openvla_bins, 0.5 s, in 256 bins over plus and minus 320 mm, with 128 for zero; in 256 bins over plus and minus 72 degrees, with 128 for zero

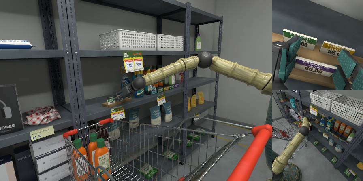R -126 46 1167, -64 40 66, 65 -18 74, 65. Base. Camera 709, -4 -98 -21

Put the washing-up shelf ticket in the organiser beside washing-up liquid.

143 122 114 128 129 128 123 128 128 128
